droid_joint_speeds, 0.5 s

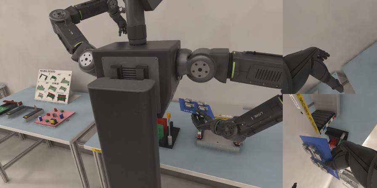R joints 1 89 -86 134 -121 -45 -31, 233 -188 1108, 60 67 44, 24 37 -90, 0, tips 13 34 104, 18 45 105, 3 44 106, -10 41 102, -23 41 92. L joints -33 127 54 93 102 -70 34, 545 299 1438, 0 0 -100, -100 0 0, 81, tips 13 10 103, 18 -89 104, 3 -89 105, -11 -90 102, -24 -88 86. Torso joints 920. Base. Camera -557 -259 1559, 84 36 -40, 36 -93 -9

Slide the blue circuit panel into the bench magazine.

[-0.20, -0.25, -0.11, -0.44, 0.50, -0.45, -0.41, 1.00, 0.000, 0.000, 0.000, 0.000, 0.000, 0.000, 0.002, -0.001, -0.003, 0.000, 0.000, 0.000, 0.000, 0.000, 0.000, 0.00, 0.00, 0.00, 0.00, 0.00, 0.00, 0.00, 0.00, 0.000, 0.000, 0.000, 0.000, 0.000, 0.000, 0.000, 0.000, 0.000, 0.000, 0.000, 0.000, 0.000, 0.000, 0.000, 0.000, 0.000, 0.000, 0.000]
